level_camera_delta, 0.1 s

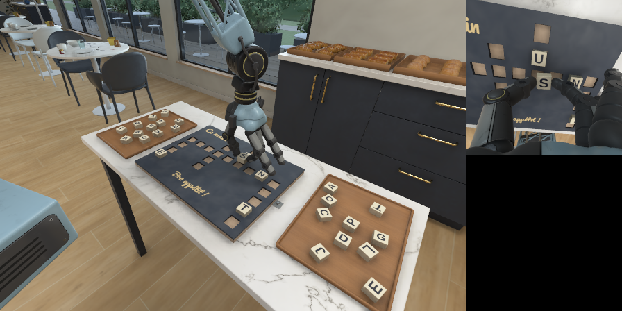R 38 419 594, 1 100 0, 80 -1 -60, 27, tips 0 -27 176, 30 115 165, 0 23 178, -30 115 165. Camera 485, 1 58 81, 100 -1 0

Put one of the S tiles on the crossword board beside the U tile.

R486504506500509501485t500501500i500500500m500497499r500503497
